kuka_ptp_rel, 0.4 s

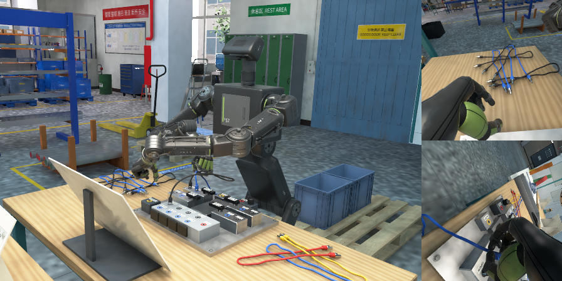R joints 40 35 -62 134 54 -71 -27, 301 -1 100, 32 8 -94, -23 97 1, 0, tips 18 37 107, 21 52 108, 6 44 67, -10 40 60, -21 39 54. L joints 73 7 -75 51 112 -72 -31, 500 -74 120, -47 -12 -87, -26 97 0, 15, tips 15 -26 124, 15 -69 126, 6 -43 74, -10 -40 66, -22 -38 59. Torso joints 453. Base. Camera 1358 1113 612, -69 -69 -23, -71 70 3

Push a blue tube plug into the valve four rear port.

R: GRIP(8.1)
R: SET_thumb({thumb_x -0.6, thumb_y -14.4, thumb_z 3.9})
R: SET_index({index_x -3.0, index_y 20.0, index_z 4.2})
R: SET_middle({middle_x 0.0, middle_y 0.0, middle_z 6.6})
R: SET_ring({ring_x 0.2, ring_y 1.0, ring_z 5.5})
R: SET_little({little_x -0.3, little_y 0.1, little_z 2.9})
